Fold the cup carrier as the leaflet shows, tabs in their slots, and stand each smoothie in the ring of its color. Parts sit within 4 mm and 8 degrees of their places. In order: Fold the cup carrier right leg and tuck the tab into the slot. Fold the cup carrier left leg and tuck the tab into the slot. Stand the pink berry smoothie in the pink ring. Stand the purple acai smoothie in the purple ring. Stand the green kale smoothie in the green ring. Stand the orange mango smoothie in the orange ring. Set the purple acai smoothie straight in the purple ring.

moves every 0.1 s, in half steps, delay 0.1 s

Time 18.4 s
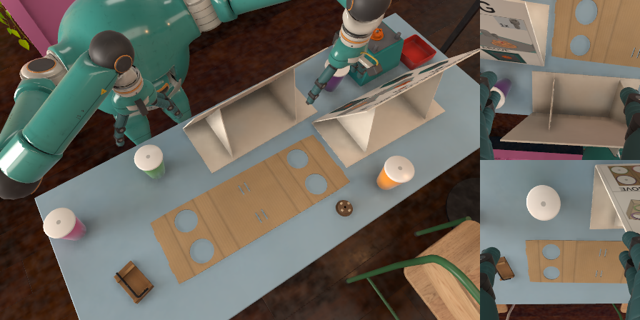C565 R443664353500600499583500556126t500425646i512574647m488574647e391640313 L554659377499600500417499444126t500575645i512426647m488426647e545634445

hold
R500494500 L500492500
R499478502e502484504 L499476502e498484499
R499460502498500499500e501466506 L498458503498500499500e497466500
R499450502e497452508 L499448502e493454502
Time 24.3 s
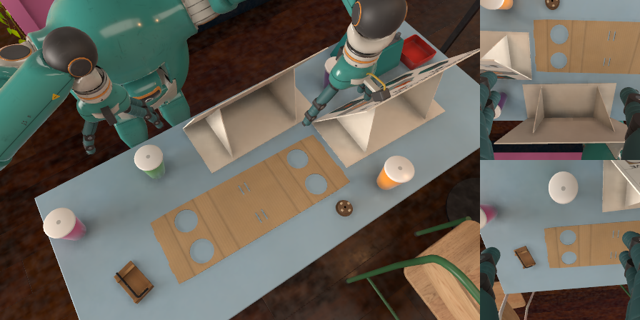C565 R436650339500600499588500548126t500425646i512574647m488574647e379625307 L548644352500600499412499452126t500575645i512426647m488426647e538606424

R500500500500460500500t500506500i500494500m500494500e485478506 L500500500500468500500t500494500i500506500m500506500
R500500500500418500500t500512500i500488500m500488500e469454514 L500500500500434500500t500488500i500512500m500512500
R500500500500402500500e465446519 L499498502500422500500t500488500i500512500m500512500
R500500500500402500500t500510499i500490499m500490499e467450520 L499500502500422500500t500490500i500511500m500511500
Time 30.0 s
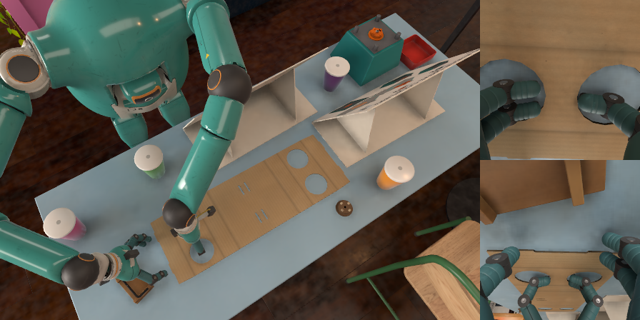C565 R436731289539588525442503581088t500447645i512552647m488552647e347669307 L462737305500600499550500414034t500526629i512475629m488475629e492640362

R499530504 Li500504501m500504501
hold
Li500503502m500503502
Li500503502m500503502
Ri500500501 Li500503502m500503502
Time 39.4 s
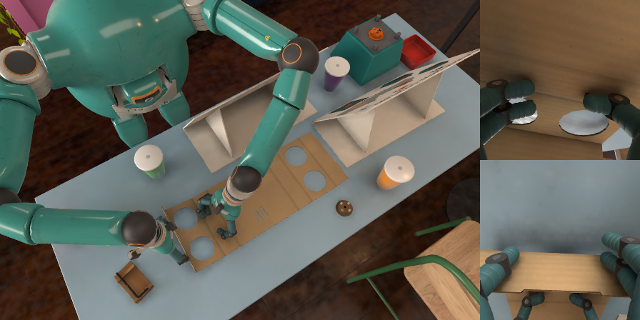C565 R451724298511599507439501579088t500447646i512552646m488552647e371661303 L475735313457586473566509425045t500531629i512469629m488469631e530643383

R536458523506498492500
R543462529506498492500 Lt500502502
R549472531507498491500
R553480533509498489500 Li500500504
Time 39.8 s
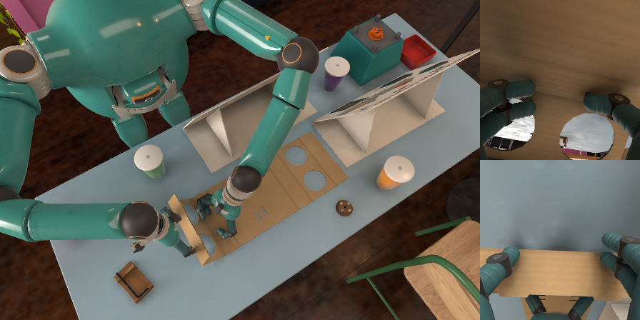C565 R457714302517598510439502579088t500447646i512552646m488552646e374658302 L476735313457586474566510425045t500531629i512470630m488469631e530643383

R554490535510500487500 Lt500502501
R553496533509500489500
R534502521505498494500t500500499 Li500499503
Lm500499502
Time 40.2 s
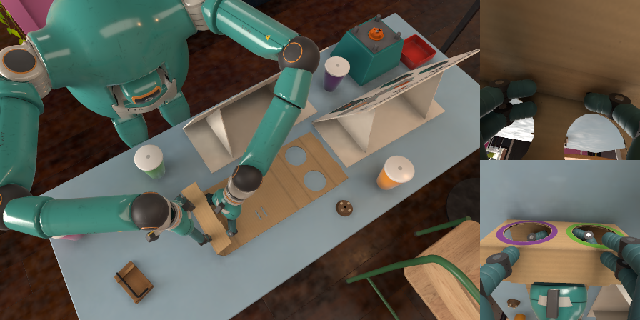C565 R469709309525595515439503579089t500447646i512552646m488553646e381660303 L476734313457586474565510425044t500532630i512470631m488470629e531643384

R503510502501500498500 Lt500501500i500498503
Lm500498503
hold
Rm500499501
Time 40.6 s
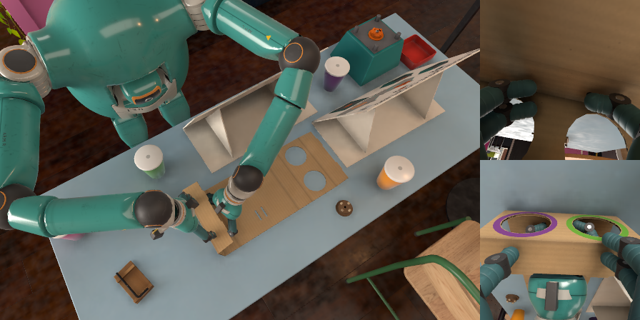C565 R470709309526595516439503579089t500447645i512552646m488552646e381660303 L476734313456586474565510425045t500532630i512470631m488470629e531643384

R498510496t500497501i500504500m500503501 Li500498503m500498504
R472516481499500502500t500492501i500507500m500508501e472496496 Lt500501500i500497503
R444524461t500491500m500509500 Lt500500499
R429536455t500493500m500510500 L497512498t500499500m500498502
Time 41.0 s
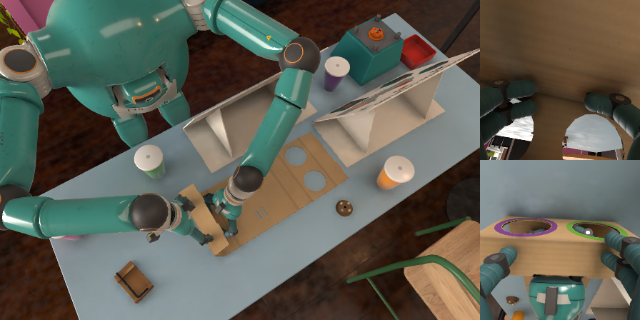C565 R464711305525595516439503579099t500440646i512557647m488556647e375659303 L476735313456586474565510425046t500532629i512469630m488468633e531643384

R432540457500502497500t500498500m500507500 L496504499t500500501m500501498
R449534465501502496500m500501500 L497494500501500496500
R464524475505500494500t500501500m500498500 L503486502502500494500
R470520477505500494500t500501500m500497500 L525486514505502491500i500499500
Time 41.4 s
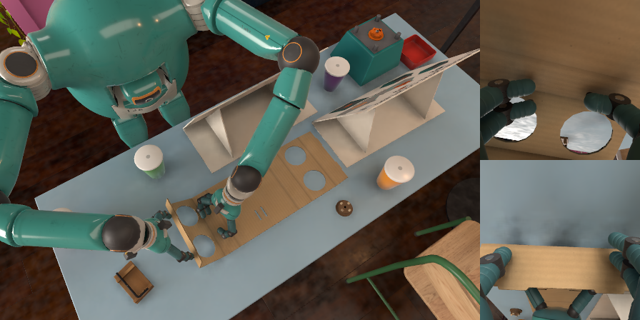C565 R453717299528595516439504579105t500438646i512559647m488562647e365662303 L476734313458587475565509425046t500532630i512468633m488469631e530642383

R474524472505502494500t500501500 L549492531507506485500i500501498e508468516
R490528467506504495500t500501500 L567496544508508481500e513462525
R508528463506508495500m500499500 L579496551510510477500t500499499i500502498e513462528
R518528464507510498500 L584496555514512475500i500501499e515470529
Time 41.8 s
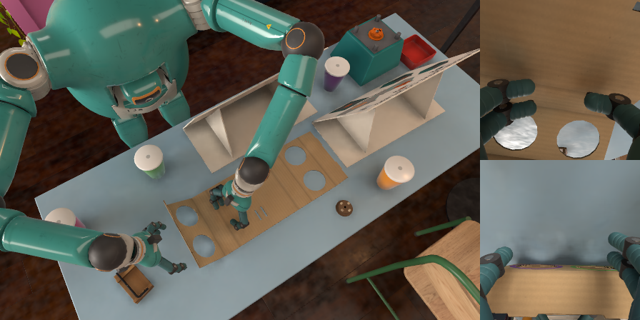C565 R449722293532592520441503581103t500439646i512559647m488560647e359665304 L488732320468593480563505422046t500532630i512469632m488470631e532635387

R522526462506510499500 L583494552514510475500e513472528
R523530467504508498500 L582500554513510477500e513478528
R522522472502508497500 L582496551510510477500e509474525
R518520486 L573504549512510479500e510486523
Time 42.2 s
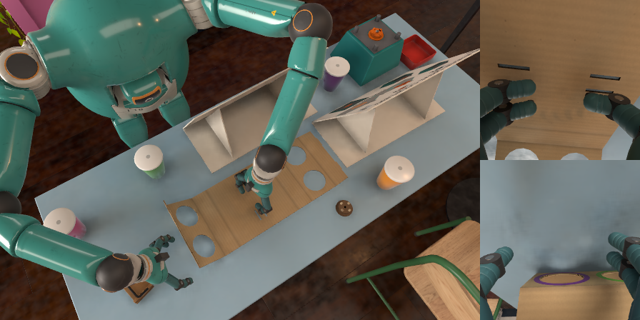C565 R455729284536591522447500585102t500440646i512559647m488559647e367670304 L509731334486599492556501417044t500531629i512469631m488470631e536628395

R518512499500502500500 L559510538509508482500e516504522
R515510507 L540522526507506488500e515518514
R515502507 L523524513503502492500e502512497
L508530506e499516489
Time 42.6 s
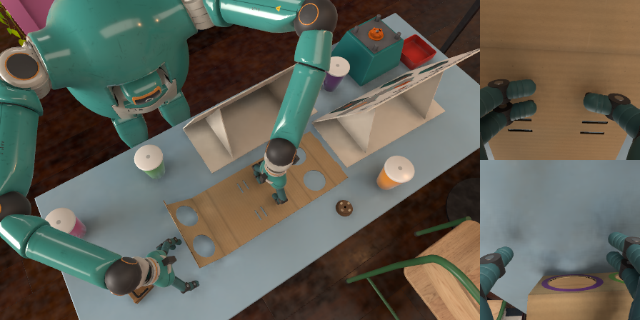C565 R458730285536591522448500585102t500440646i512559647m488559647e370671304 L518734339494600497552500415044t500531629i512469631m488470631e538629398

R502500501 L503524500
L502520501
hold
hold
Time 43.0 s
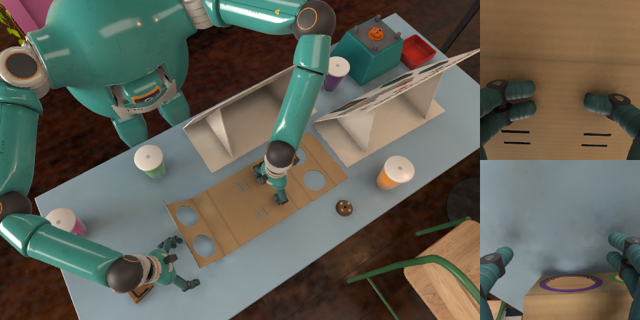C565 R458730285536591521448500586102t500440646i512559647m488559647e371671304 L519736340496600497553500415044t500531629i512469629m488469630e538631397

Lt500501501i500500503
hold
Lt500501502m500500502
R502500497 Li500500504
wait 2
Li500500504
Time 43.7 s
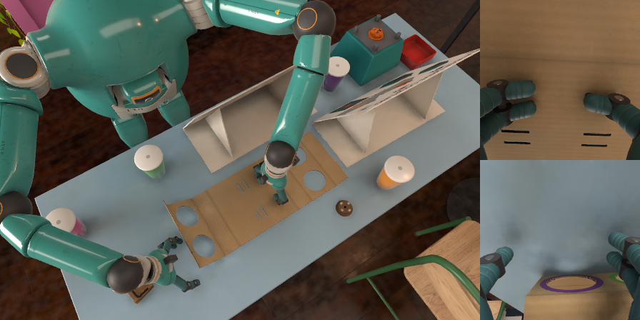C565 R458730285536591522448500586102t500440646i512559647m488559647e371671304 L519736340496600497553500415044t500531629i512470629m488470630e538631397

hold
R518502509
R545502530 Li500499505
R560504540499500504500e548496504 L502518501m500499502
R559506538497500508500 Lt500501502
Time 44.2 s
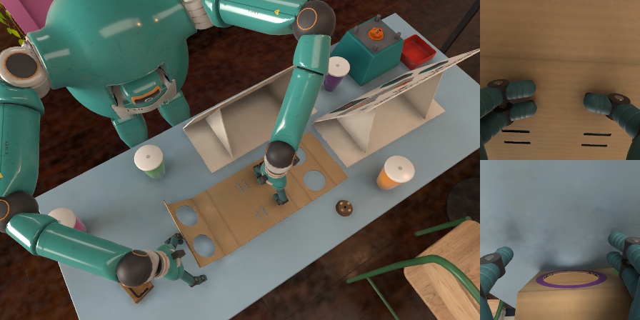C565 R466731290535591521448500585102t500440646i512559647m488559647e377672305 L519736340496600498553500415044t500531629i512470630m488470631e538631397

R551504529494500511500
R537504521493500512500
R523494513497508510500 Lt500502501i500498504
R508480506506522505500 Lm500499501
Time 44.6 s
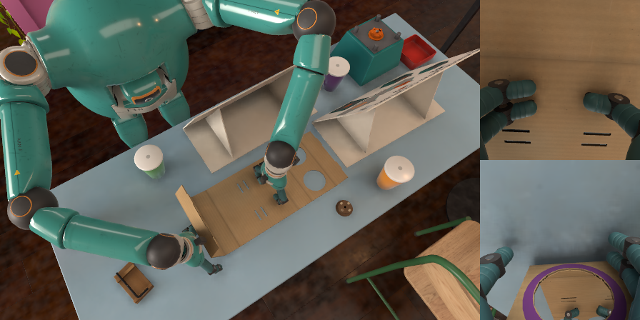C565 R473731295528594518448499586102t500440646i512559647m488559647e386670306 L519736340496600498553500415044t500531630i512470630m488470631e538630397

R502472504513530500500
R504472505517532498500
R511476511517532498500
R518480516516532499500m500499500 Lm500498501
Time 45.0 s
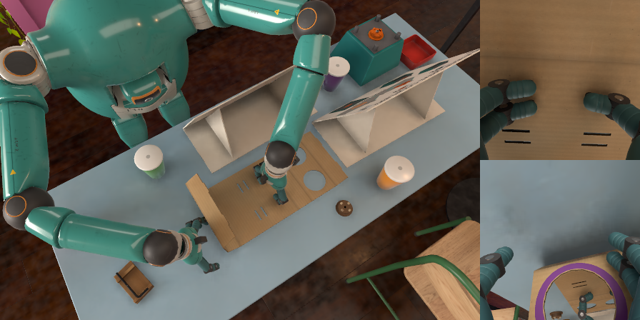C565 R474726296533592520468491594102t500440646i512559647m488559647e384669305 L519736340496600498553500415044t500531630i512470630m488470631e538631397

R522486520517532501500 Li500497504
R524492521518532504500e509494502
R523498523516530505500 Lm500498500
R522502524515530504500 Lt500502500
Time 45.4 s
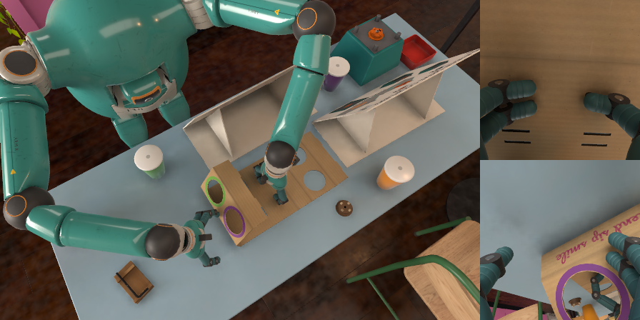C565 R479722301537590523491479597102t500440646i512559647m488558647e385668305 L519736340496600498553500415044t500531630i512470630m488470631e538630397

R505506514516532505500
R475506496516532505500
R450504479516530505500 Li500497505
R437498471518530504500m500500499 Li500496505
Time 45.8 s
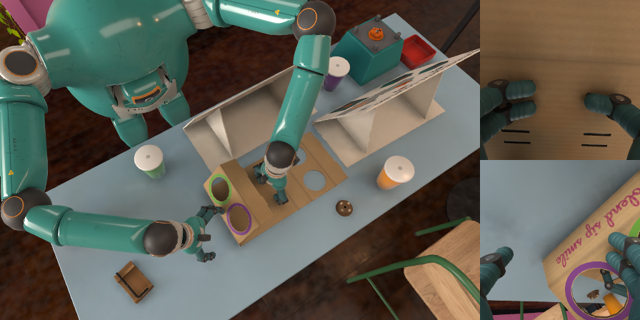C565 R477723303540589524515468593102t500440646i512559647m488559647e383669305 L519736340496600498553500415045t500532629i512470630m488469630e538630397

R435486470519530502500
R441474475520528500500m500501500e431486494 Lt500501501
R452462483522528502500
R463452492523528500500
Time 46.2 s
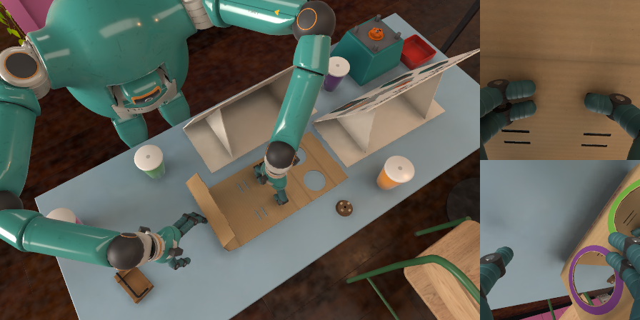C565 R463719298545585527535455582102t500440646i512559647m488559646e368668304 L519736340496600498553500415045t500532629i512470630m488469630e538631397

R480448502524528498500 Lm500499501
R496446512526528500500
R503458512520520500500 Li500496506
R505480506
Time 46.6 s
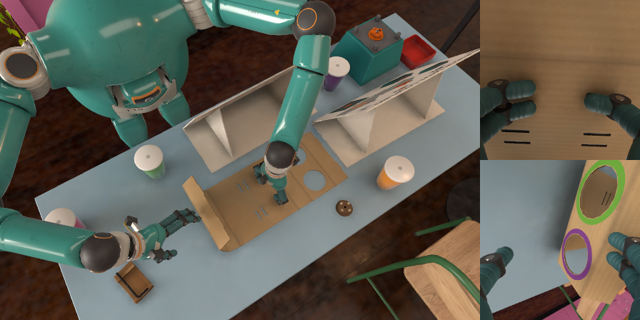C565 R459707299552580531550442564102t500440646i512559647m488559647e359665304 L519736340496600498553500415045t500532629i512470630m488469631e538631397

R503498500503502500500
Li500495506
R501502498 Lt500500501
R502504504506506502500
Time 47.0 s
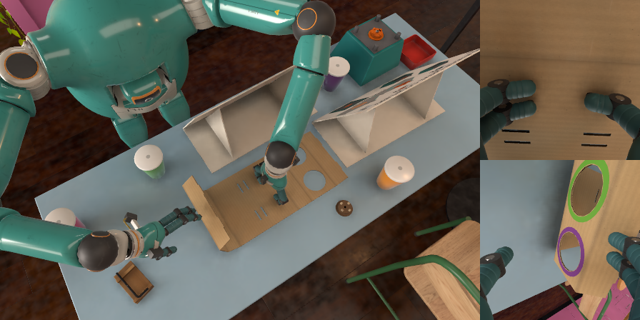C565 R460706300553579532552441562102t500440646i512559647m488559647e359664304 L519736340496600498553500415045t500532629i512470630m488469631e538631397

R505510514515516504500
R507514521522524504500
R507514523525526504500
R510514520518520504500
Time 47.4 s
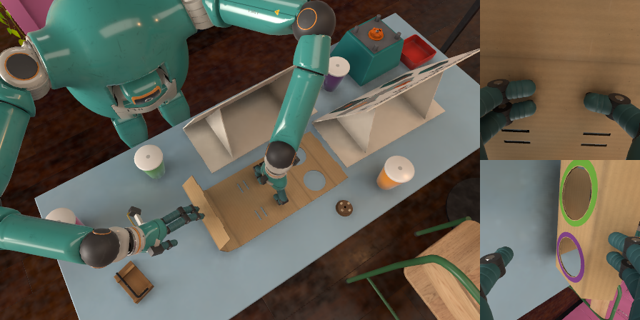C565 R461707303555576534560435547102t500440646i512559647m488559647e358666304 L519736340496600498553500415045t500532630i512469630m488469631e538631397

R518512516509510502500
R528510517e520500498
R535506520 Lm500500501
R540504524 Lm500501500
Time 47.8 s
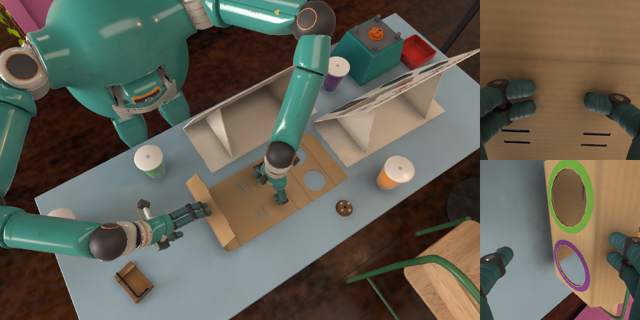C565 R465709308557574535564433538102t500440646i512559646m488560647e359667304 L519736340496600498553500415045t500532630i512469630m488469631e538631397

R542506525 Li500495505m500501500
R542510525m500499500
R540514524
R538518522
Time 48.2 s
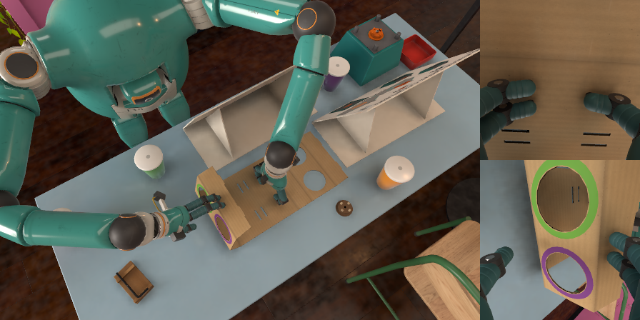C565 R474710313557574535564433538103t500440646i512560646m488560646e366668304 L519736340496600498553500415045t500532630i512469630m488469631e538631397

R538522522
R535524520m500498501
R534526519i500498501 Lt500501501i500494505
R532530517m500497501e529508505
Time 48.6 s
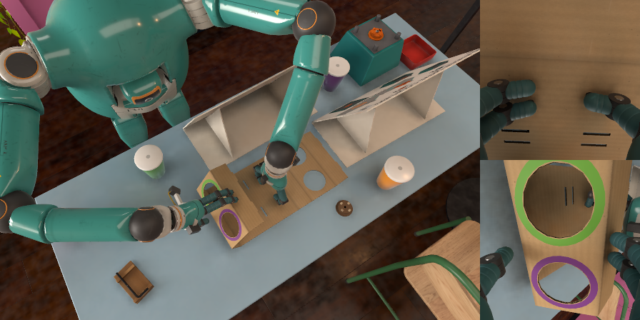C565 R482715318557574535563433538104t500440646i512560646m488561647e375672305 L519736340496600498553500415045t500532630i512469630m488470631e538631397

R529532515 Lm500500499
R525530514494500508500i500497501m500496500
R520526510487500520500
R515518507485500526500i500496500m500496500
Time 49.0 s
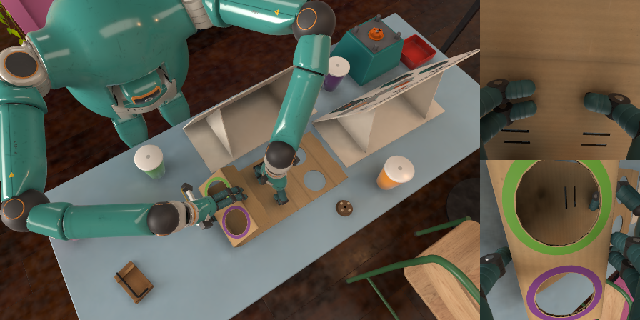C565 R487721321554577533566437540103t500440646i512560647m488560646e380673305 L519736340496600498553500415045t500531630i512469630m488470630e538630397

R509512505486500525500
R506510502488500519500i500497500m500496501
R504510501489500517500 Lm500500501
R504508501491500515500
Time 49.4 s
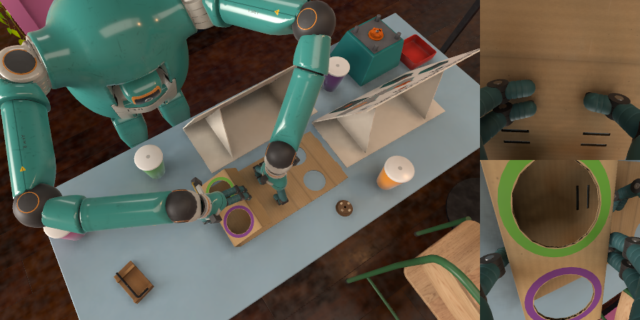C565 R489723322541588525575452545102t500440646i512559646m488559646e390667306 L519736340496600498553500415045t500531630i512469630m488470630e538630397

Lt500502502
hold
hold
R501502498498500503500t500496500i500503501m500502501
R503502500495500506500i500504501m500503501
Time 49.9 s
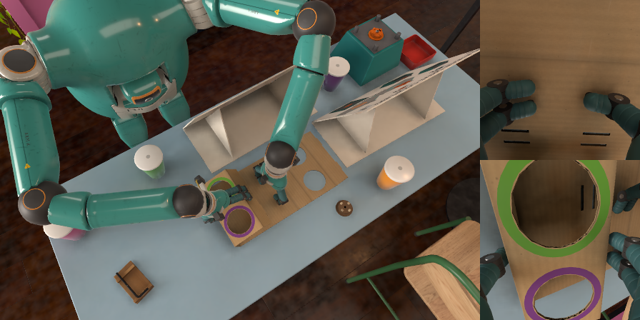C565 R489724322536591522578458547102t500440646i512558647m488558647e394665307 L519736339496600498553500415045t500531630i512469630m488469631e538630397

R508502503495500509500i500504500m500503500
R512500504497500508500i500503500m500502500
R514500505495500506500i500501500
R512502504495500506500
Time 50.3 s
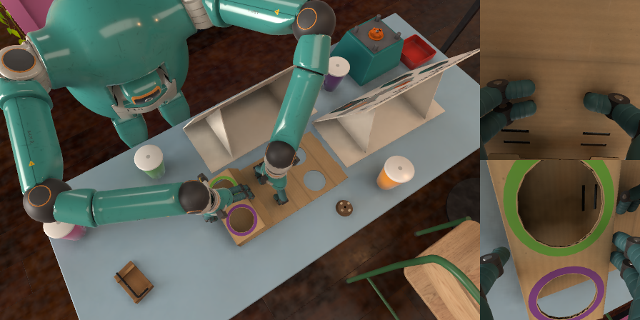C565 R490724323532593519579463548110t500436646i512563647m488563647e398664308 L519736339496600497553500415045t500531630i512469630m488469631e538630397

R508502503498500506500i500499500
Rm500499500 Li500495506
hold
hold
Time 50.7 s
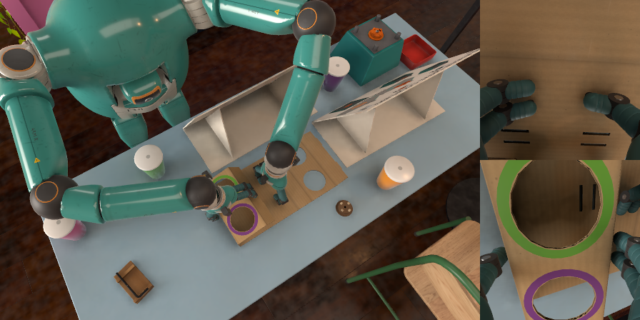C565 R491724324528594517581467549111t500436645i512564647m488564647e401662309 L519736340496600498553500415045t500531630i512469631m488470631e538630397

Rm500498500
hold
Lt500503501i500495505
Ri500498500m500498500
R501504498i500498499
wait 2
Ri500499500 Li500494505
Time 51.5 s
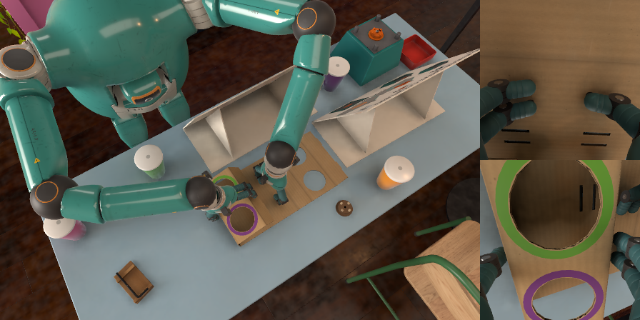C565 R491724324528594517581467549110t500436645i512563646m488563646e401663309 L519736340496600498553500415045t500532630i512469631m488470631e538630397

Rt500504500i500497501
R503504500498500503500t500505500i500498501
R504506501495500506500m500499500
R507506501495500509500t500503500
R506506499494500511500
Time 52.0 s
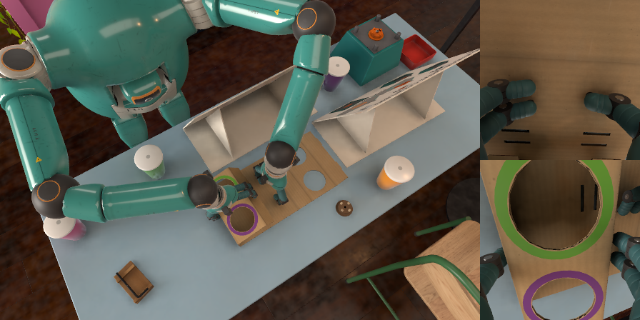C565 R491724324526595516582469549106t500440645i512562646m488563646e403662310 L519736340496600498553500415045t500532630i512469631m488470631e538630397

R504508501492500514500t500497500m500498500
R504510501492500514500t500501501i500495501m500495501 Lt500502502
R504508501493500509500t500504501i500493501m500493501
R501504498i500494501
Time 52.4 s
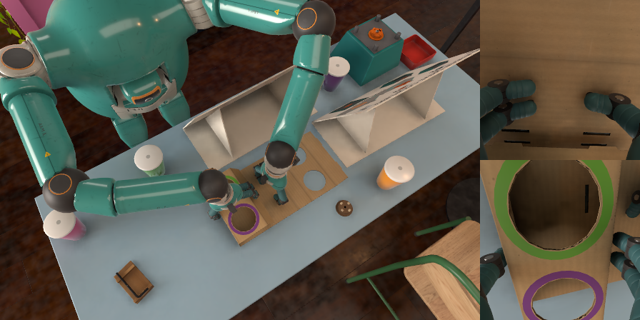C565 R492726324518598511584479550106t500439646i512562646m488562646e408661313 L519736340496600498553500415045t500532630i512469631m488470631e538630397

Rt500505501i500495501
Ri500495501m500495501
Rt500504500
Rt500504500 Lt500502501
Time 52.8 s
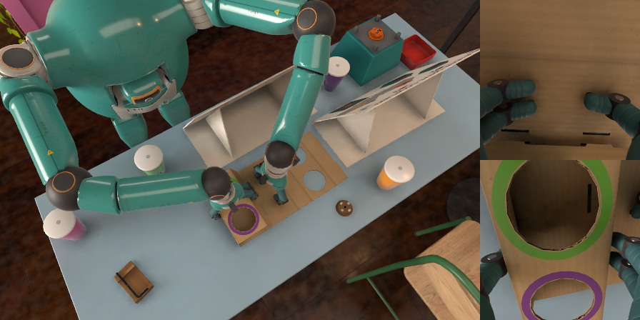C565 R492726324516598509584482551099t500442647i512558647m488559647e409660313 L519736340496600498553500415045t500532630i512469631m488470631e538630397

Rt500505500i500496500
Rm500496500
Rt500505500i500496500
Rt500506500m500496500
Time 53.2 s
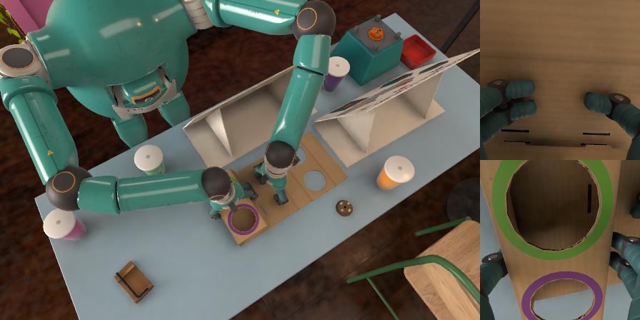C565 R492726324516598509584482551097t500443646i512557647m488557647e409660313 L519736340496600498553500415045t500532630i512469631m488470631e538630397

Li500494504
hold
hold
hold
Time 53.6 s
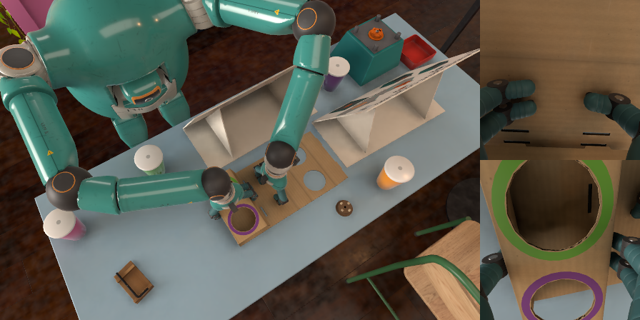C565 R492726324516598509584482551096t500443646i512556647m488556647e409660313 L519736339496600498553500415045t500532630i512469630m488469631e538630397

R504504501498500506500
R504508501494500511500
R504508501493498512500t500507500i500496500m500496500 Li500495505
R504506501494500511500e526488515
